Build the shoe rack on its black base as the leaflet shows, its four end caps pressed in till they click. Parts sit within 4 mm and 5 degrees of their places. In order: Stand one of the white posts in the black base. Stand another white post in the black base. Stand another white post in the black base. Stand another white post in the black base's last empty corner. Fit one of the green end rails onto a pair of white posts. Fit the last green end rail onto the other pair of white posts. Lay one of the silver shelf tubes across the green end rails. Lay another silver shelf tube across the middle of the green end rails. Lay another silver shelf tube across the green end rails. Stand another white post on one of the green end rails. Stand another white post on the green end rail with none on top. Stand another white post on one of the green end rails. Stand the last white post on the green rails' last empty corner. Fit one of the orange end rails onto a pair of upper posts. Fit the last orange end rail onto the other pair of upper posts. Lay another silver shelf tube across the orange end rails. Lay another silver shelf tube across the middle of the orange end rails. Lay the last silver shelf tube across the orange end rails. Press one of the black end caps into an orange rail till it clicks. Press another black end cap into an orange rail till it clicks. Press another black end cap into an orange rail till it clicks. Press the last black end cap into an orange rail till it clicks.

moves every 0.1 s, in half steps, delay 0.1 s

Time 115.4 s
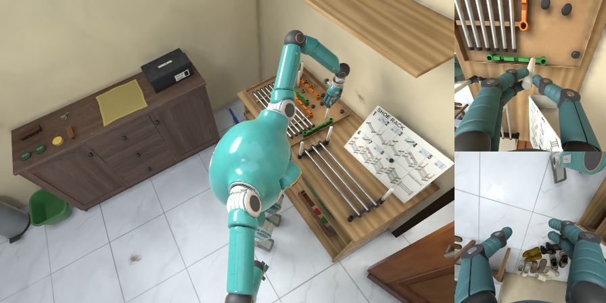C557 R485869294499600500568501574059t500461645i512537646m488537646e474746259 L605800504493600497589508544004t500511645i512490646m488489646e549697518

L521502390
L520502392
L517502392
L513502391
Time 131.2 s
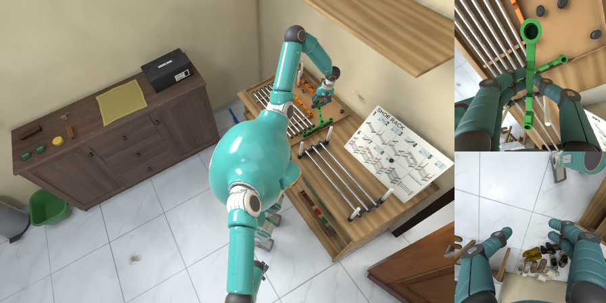C557 R485869294499600500568501574059t500461645i512537646m488537646e474746259 L590800506488599505599512491006t500511645i512488646m488488646e547686510

L531480391500526500500
L533484392500526500500
L533486392500526500500
L534490390500526500500
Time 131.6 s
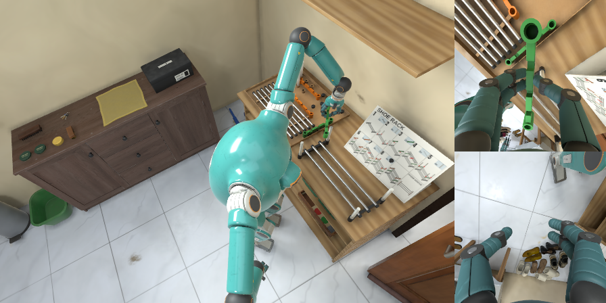C557 R485869294499600500568501574059t500461645i512537646m488537646e474746259 L597796483489599508595512472006t500511645i512488646m488488646e553690510

L533492395500524500500t500476487i500520490
L533494400498524499500e580658525
L536494400500524497500e594662493
L540494393501526498500e604648456
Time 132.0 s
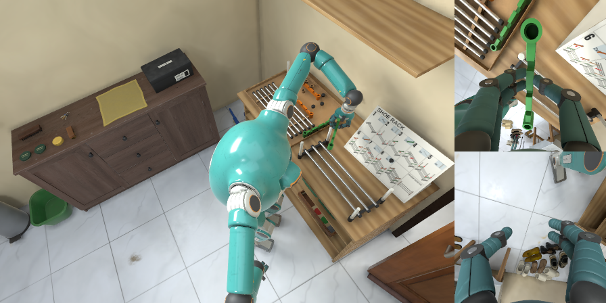C557 R485869294499600500568501574059t500461645i512537646m488537646e474746259 L604794461491599509589512455006t500511645i512488646m488488646e568715517

L538498391503526500500e604620422
L538498391503526500500e592580408
L537502390503526500500e582538402
L538504391501528498500e572504401
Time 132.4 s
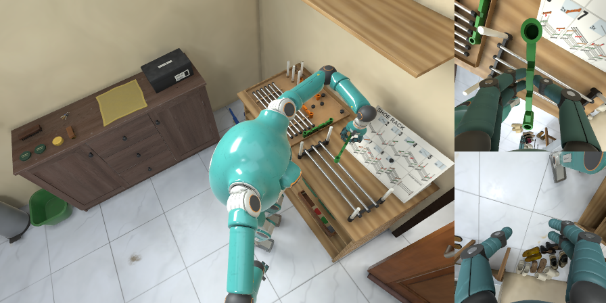C557 R485869294499600500568501574059t500461645i512537646m488537646e474745259 L613794438494599513579513440006t500511645i512488646m488489646e589741503

L540500393501528498500e562490401
L540502393500526500500e553486399
L541500394498526499500e543488398
L540500395500526497500e534484396
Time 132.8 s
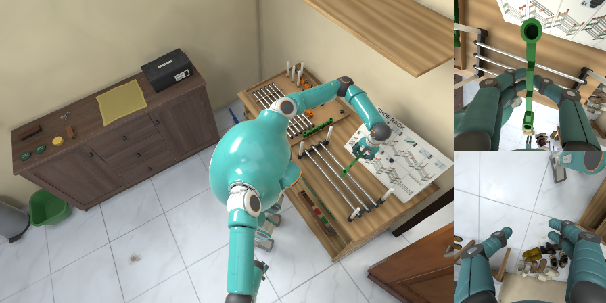C557 R485869294499600500568501574059t500461645i512537646m488537646e474746259 L621794415497599515565514425006t500511645i512488646m488489646e603740481

L538502394501526498500e527486392
L540500393501524498500
L537502399500518500500
L534498409498514499500
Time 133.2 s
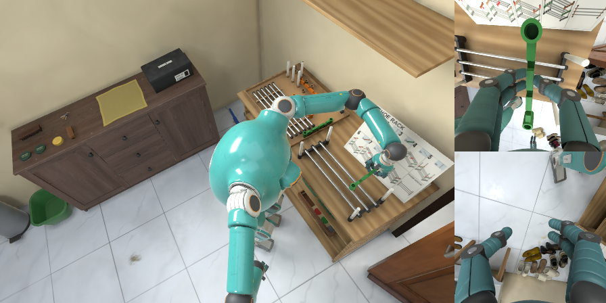C557 R485869294499600500568501574059t500461645i512537646m488537646e474746259 L630794392500599517550514415006t500511645i512488646m488488646e609738457

L525498430498510499500
L517498452500506497500
L509500476
L502500491
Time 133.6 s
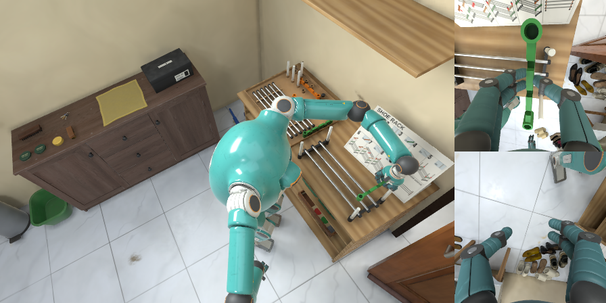C557 R485869294499600500568501574059t500461645i512537646m488537646e474746259 L635794378502599517545514412006t500511645i512488646m488489646e609738440

L500500500
hold
hold
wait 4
L497504485496502505500
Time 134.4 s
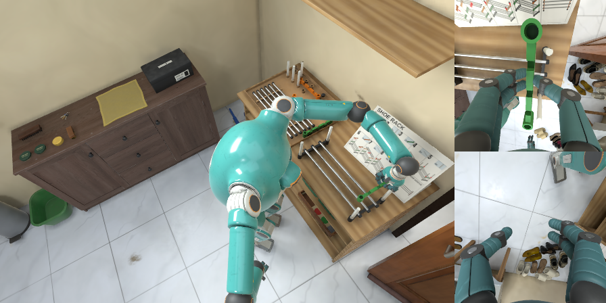C557 R485869294499600500568501574059t500461645i512537646m488537646e474746259 L635794378502599516545514412006t500511645i512488646m488489646e609738439

L494508469492502509500
L492512460490502512500
L492514462489500514500
L493516474492500509500
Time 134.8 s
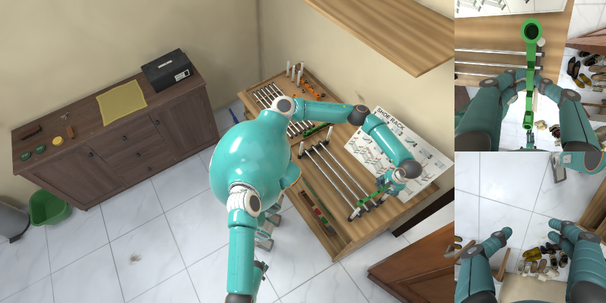C557 R485869294499600500568501574059t500461645i512537646m488537646e474746259 L634796372496599511543512411006t500511645i512488646m488488646e609739436

L496516486
L498512493
hold
hold
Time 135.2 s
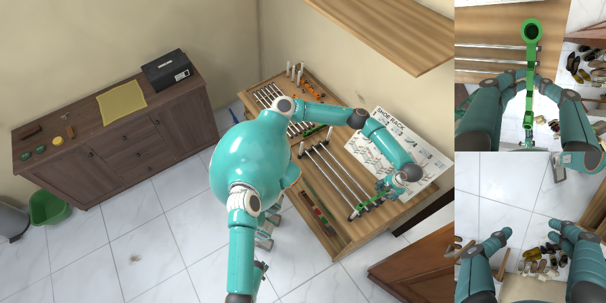C557 R485869294499600500568501574059t500461645i512537646m488537646e474746259 L633799369493599509543511410006t500511645i512488646m488488646e608741433

hold
L502502501
L502506501
L500510500
L500512500
L500512500
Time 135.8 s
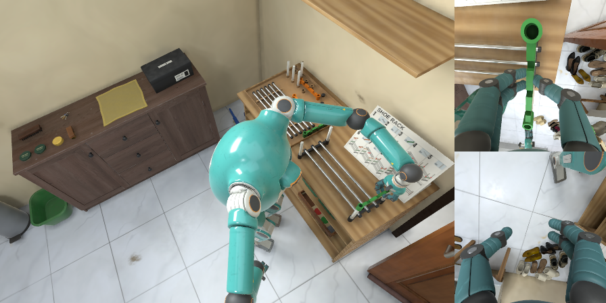C557 R485869294499600500568501574059t500461645i512537646m488537646e474746259 L633800369493599508543511410006t500511645i512488646m488488646e608742433

L500512500
L500510500
L500510500t500477488
L500510500
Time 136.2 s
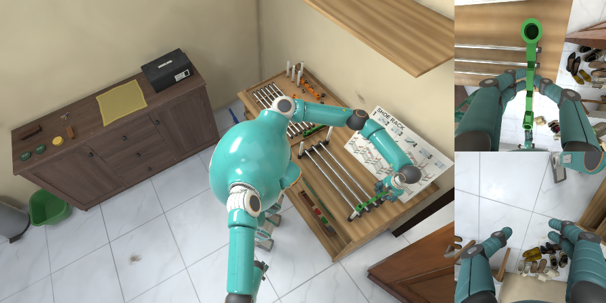C557 R485869294499600500568501574059t500461645i512537646m488537646e474746259 L633803369493599509543511410006t500511645i512488646m488488646e608743433

L500508500
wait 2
Lt500485493i500513494m500513495
L500502500t500497499i500502499m500502499
Lt500501500i500499500m500499500
Lt500502500i500498500m500498500
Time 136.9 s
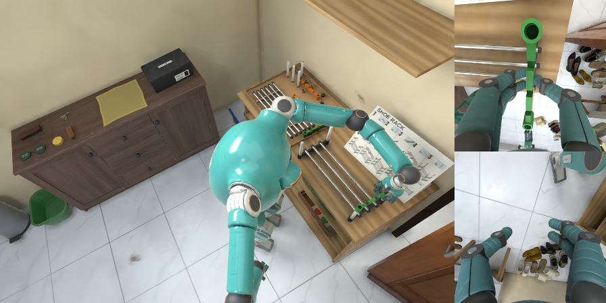C557 R485869294499600500568501574059t500461645i512537646m488537646e474746259 L633804369493599508543511410008t500512645i512487646m488488647e608744433

Lt500503500i500497500m500497500
Lt500505500i500496500m500495500
Lt500505500i500496500
Lm500497500
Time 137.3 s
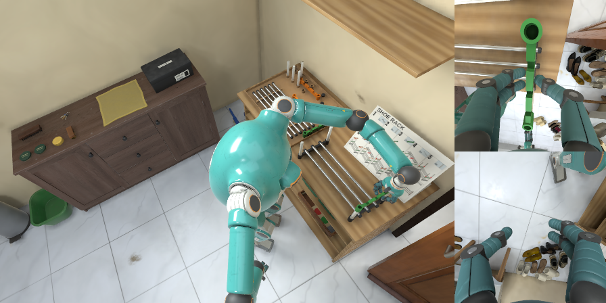C557 R485869294499600500568501574059t500461645i512537646m488537646e474746259 L633804369493599509543511410015t500516645i512484646m488484647e608744433

Li500499500
hold
L500492500t500505500i500495500m500495500
L500470500
L499448502500502500500
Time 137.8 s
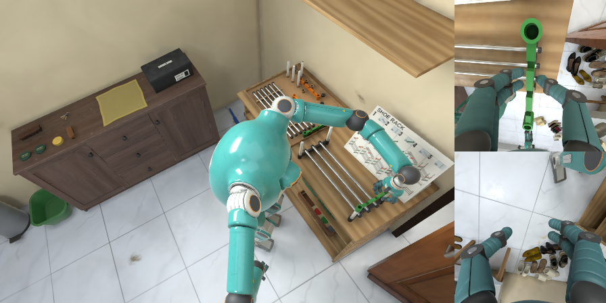C557 R485869294499600500568501574059t500461645i512537646m488537646e474746259 L633804369493599509543511410021t500520645i512481646m488481647e608744433

L498442506498508499500
L497452519496516499500
L498468534493524499500
L494486545493530499500
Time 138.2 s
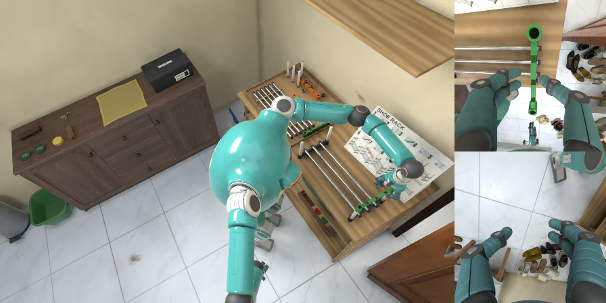C557 R485869294499600500568501574059t500461645i512537646m488537646e474746259 L633793370494600507538509408029t500524645i512477646m488477647e609739436

L491506545492532501500
L488518539492530501500
L489518529494522501500
L492512519497514500500
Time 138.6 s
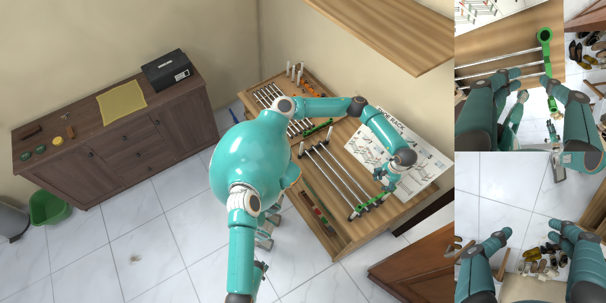C557 R485869294499600500568501574059t500461645i512537646m488537646e474746259 L631793379496600502516503401030t500524645i512477646m488477647e610739449

L495506509
hold
hold
hold
B500500504
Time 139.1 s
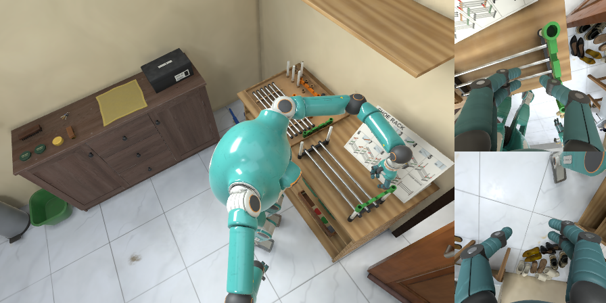C557 R485869294499600500568501574059t500461645i512537646m488537646e474746259 L630795382496600501510502401030t500524645i512477646m488477647e610740453

B500500513
B500500524
B501499534
B501499544
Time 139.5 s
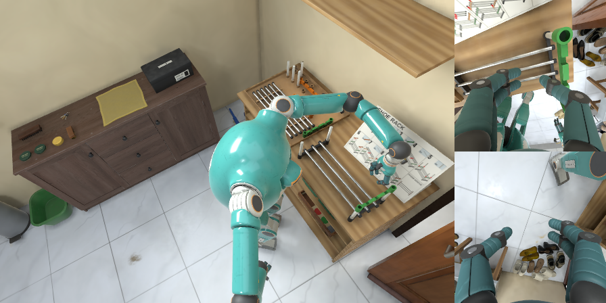C557 R490869294499600500564501577059t500461645i512537646m488537646e479746259 L630795389495600501515502401030t500524645i512477646m488477647e608740457

B501499553
B501499561
B501499568
B501498573
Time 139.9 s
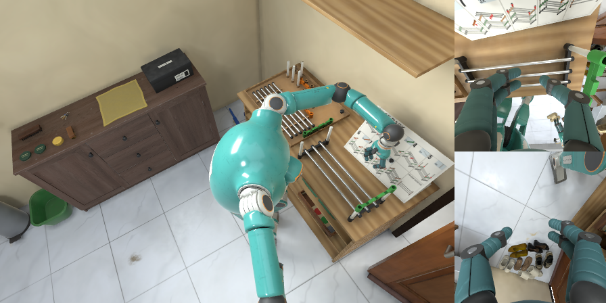C557 R508869294499600500550501586059t500461645i512537646m488537646e500746257 L631795410495600500531502405030t500524645i512477646m488477647e598740472

B501498577
B501499580
B501499581
B501499580
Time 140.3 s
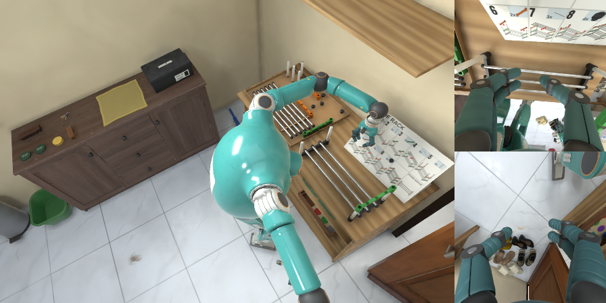C557 R532869298499600500529501596059t500461645i512537646m488537646e533746261 L625795440496600499552502415030t500524645i512477646m488477647e579740493

B501498578
B501498574
B501499570
B501499564
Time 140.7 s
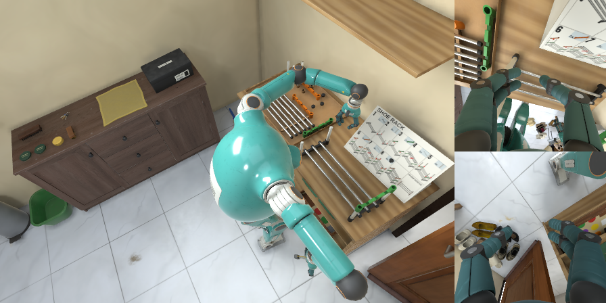C557 R554869309499600499507501600059t500461645i512537646m488537646e564746273 L612795468496600498570502429030t500524645i512477646m488477647e555740509

B501499556
B500499547
L501500498 B500499537
B500499527
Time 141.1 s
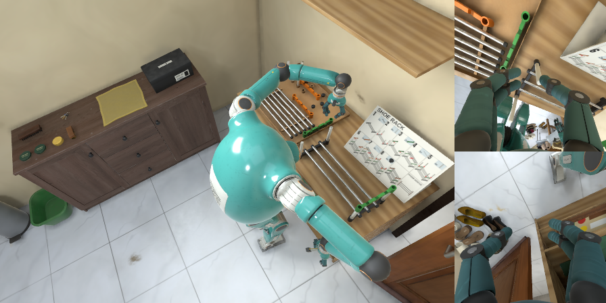C557 R568869319499600499491501600059t500461645i512537646m488537646e584746286 L599795485496600497581502441030t500524645i512477646m488477647e535740517

B501500517
hold
hold
hold
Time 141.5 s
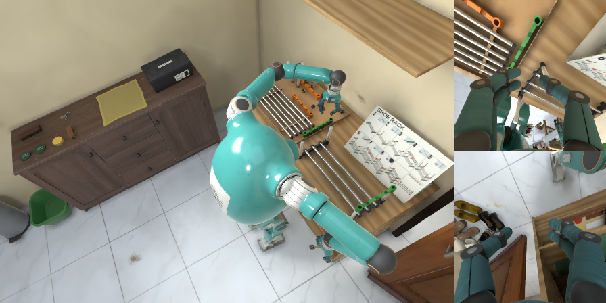C557 R571869322499600499486501599059t500461645i512537646m488537646e591746291 L596795490496600497583502444030t500524645i512477646m488477647e529740519

hold
hold
L500500503
L503498513
L502500525500502500500
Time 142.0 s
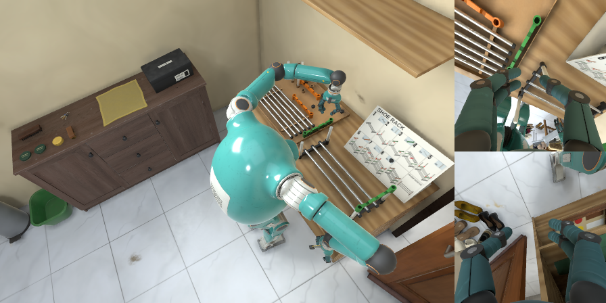C557 R571869322500600499487501599059t500461645i512537646m488537646e590746291 L596795489496600497583502444030t500524645i512477646m488477647e529740519

L504516539498510499500
L504536548497520495500
L503556544495528493500
L500570531495534491500
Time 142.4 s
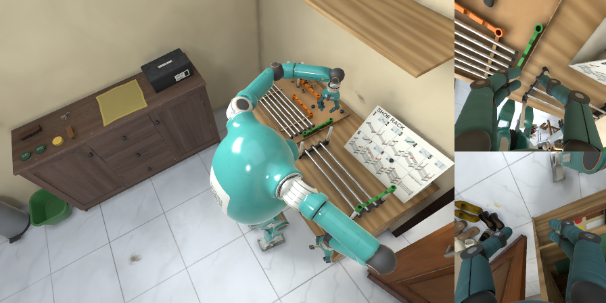C557 R571869322500600499487501599059t500461645i512537646m488537646e591746291 L597798497497600496579500438030t500524645i512477646m488477647e527742520

L502580517495536491500
L500580510495536491500
L500576503495534491500
L499568502496532492500
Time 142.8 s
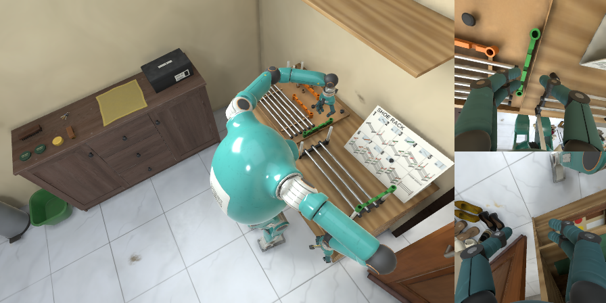C557 R571869322499600499487501599059t500461645i512537646m488537646e591746291 L597814501502600492560492420030t500524645i512477646m488477647e523750521

L500554500497524495500
L501538498497514497500
L500522497498506499500
hold
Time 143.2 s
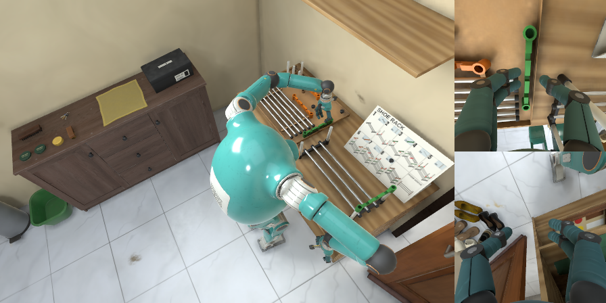C557 R571869322500600499487501599059t500461645i512537646m488537646e591746291 L597826501505599489545488411030t500524645i512477646m488477647e522756521

hold
hold
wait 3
L500512500
L500524503
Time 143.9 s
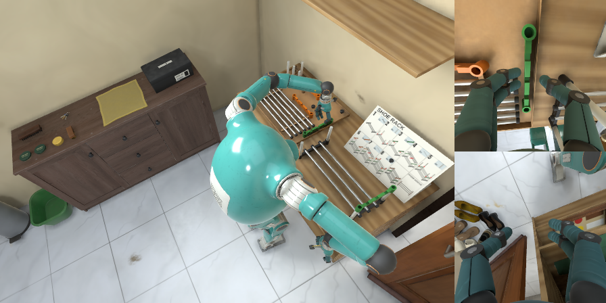C557 R571869322500600499487501599059t500461645i512537646m488537646e591746291 L597827501505599488544487411030t500524645i512477646m488477647e521756521

L499530502
L500522500
L500512500
L500504500
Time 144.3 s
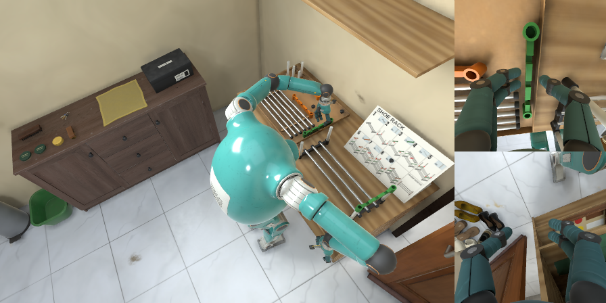C557 R571869322499600499487501599059t500461645i512537646m488537646e591746291 L597832501505599488544488411030t500524645i512477646m488477647e522759520

hold
hold
hold
L501504498
L501510498
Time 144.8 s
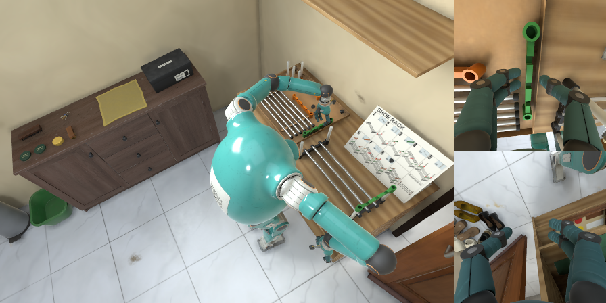C557 R571869322500600499487501599059t500461645i512537646m488537646e591746291 L597833501505599489544487411030t500524645i512477646m488477647e522759519

L500512500500498500500
L500512500
L500512500
L500512500
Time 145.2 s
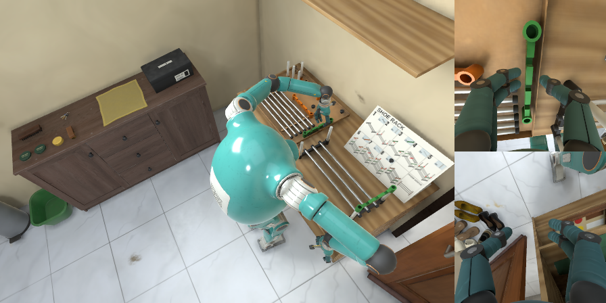C557 R571869322500600499487501599059t500461645i512537646m488537646e591746291 L597835501505599489545487411030t500524645i512477646m488477647e522760519

L500510500
L500512500
L500512500
L498512499
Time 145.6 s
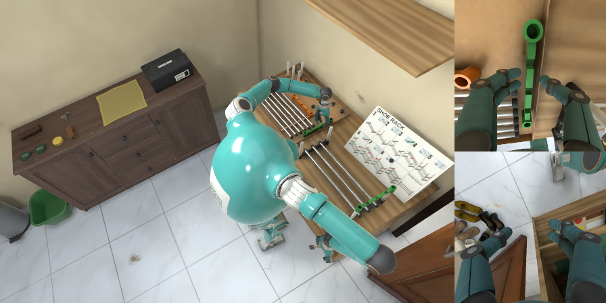C557 R571869322500600499487501599059t500461645i512537646m488537646e591746291 L597838501505599489545487412030t500524645i512477646m488477647e522761518

hold
hold
L502500501501500498500
hold
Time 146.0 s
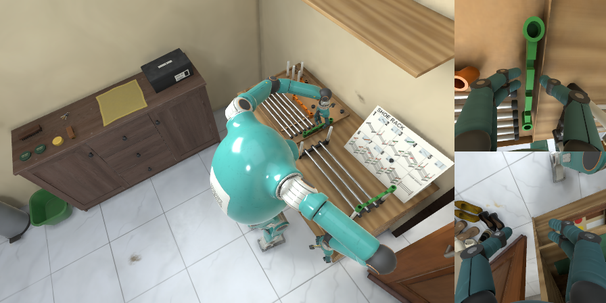C557 R571869322500600499487501599059t500461645i512537646m488537646e591746291 L597839501505599489545487411030t500524645i512477646m488477647e522762518

hold
Lt500497500i500503500m500504500
Lt500495500i500504500m500506500
Li500504500
Lt500495500i500504500m500506500
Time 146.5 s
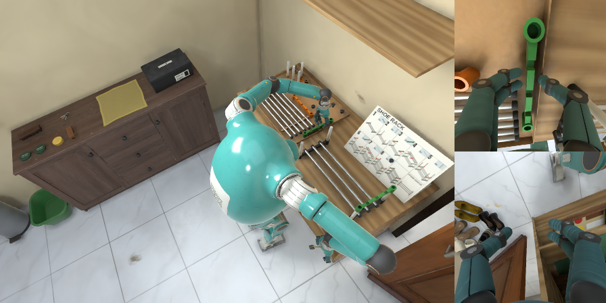C557 R571869322500600499487501599059t500461645i512537646m488537646e591746291 L597839501506599489545488411023t500521645i512480646m488481647e522762518

Lt500495500i500504500m500506500
Lt500501500i500504500m500506500
Lt500501500i500504501m500506500
Li500504500m500506499
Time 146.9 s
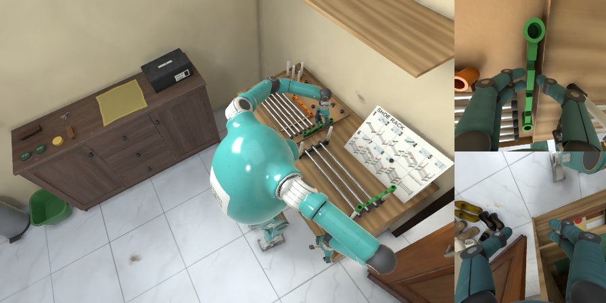C557 R571869322500600499487501599059t500461645i512537646m488537646e591746291 L597839501506599489545488411016t500519646i512484646m488487647e522762518

Li500505500m500506500
Li500506500m500506500
Li500505500m500505500
Li500505500m500500499
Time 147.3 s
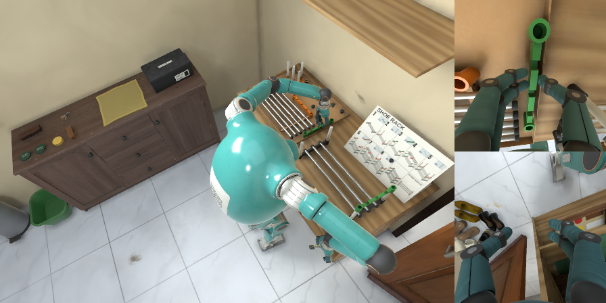C557 R571869322500600499487501599059t500461645i512537646m488537646e591746291 L597839501506599489545488411012t500520646i512489647m488492647e522762518

Li500506500
Lt500490497i500506498m500508497
Lt500480492i500512494m500516494
Lt500472486i500518489m500522489
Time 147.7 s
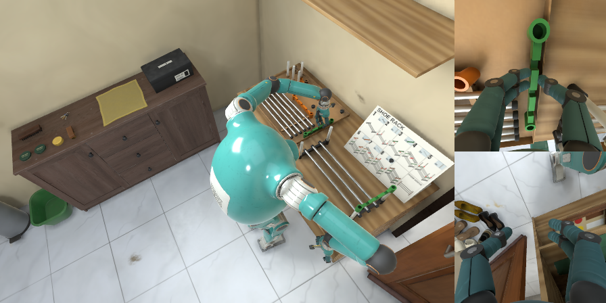C557 R571869322500600499487501599059t500461645i512537646m488537646e591746291 L597839501506599489545488411009t500519646i512494647m488494646e522762518

hold
hold
L500476500i500517491m500520490
L498450496
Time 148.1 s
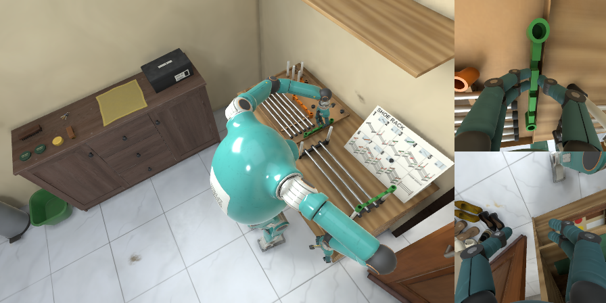C557 R571869322499600499487501599059t500461645i512537646m488537646e591746291 L597839501505599489545488411006t500518645i512495646m488495646e522762518

L494424482
L490412465501500498500m500522488
L489404454
L485406446501500496500
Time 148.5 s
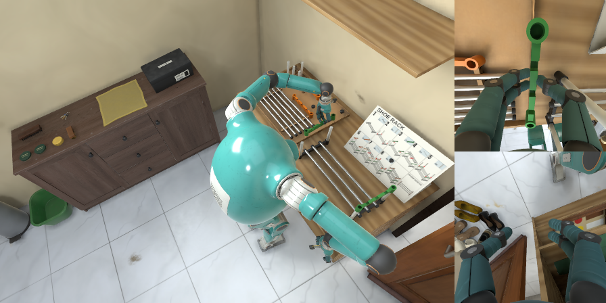C557 R571869322500600499487501599059t500461645i512537646m488537646e591746291 L596822496507599490545488411006t500517645i512494646m488494647e520755521

L484410438501500496500
L487412432501500496500
L491422423501500496500
L495434415503500497500
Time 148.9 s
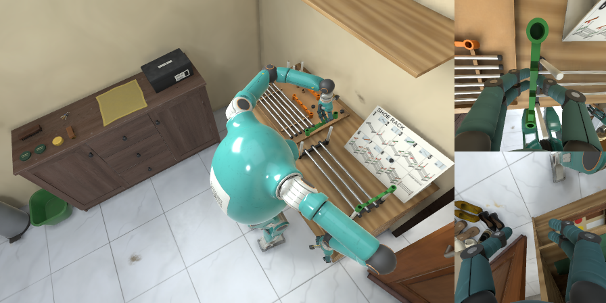C557 R571869322500600499487501599059t500461645i512537646m488537646e591746291 L593803483511599491544488411006t500517645i512494646m488494647e520747523

L499454411503500497500
L502474413501500496500
L502490432
L502498457t500475488m500523487
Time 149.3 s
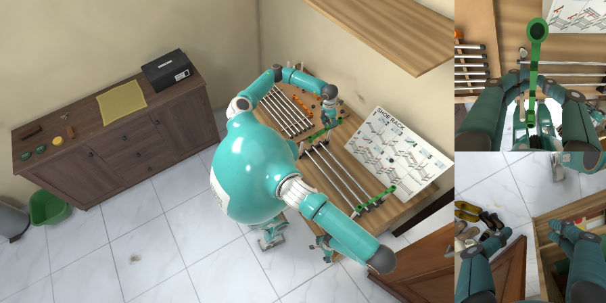C557 R571869322499600499487501599059t500461645i512537646m488537646e591746291 L593794464514599493544488411006t500517645i512494646m488494647e528743519

L501502480
L499502494
hold
hold
hold
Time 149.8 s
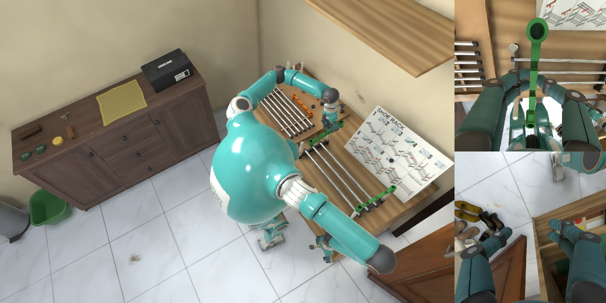C557 R571869322500600499487501599059t500461645i512537646m488537646e591746291 L593794460514599493544487411006t500517645i512494646m488494647e531743516

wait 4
L493500505502500504500t500476489m500524486
L484502510504502511500
L474506515507502516500
L471508520507502519500
